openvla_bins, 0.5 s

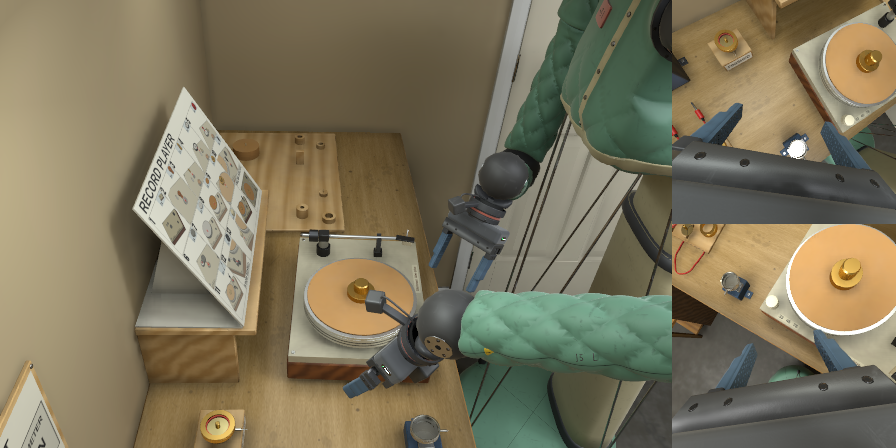R 226 95 1140, -39 88 26, -69 -47 56, 80. L 64 222 919, -40 46 80, 69 -43 59, 110. Base. Camera 1790, 4 -78 -62

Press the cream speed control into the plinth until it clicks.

128 127 129 128 128 128 185 128 128 128 128 128 128 255 128 128 128
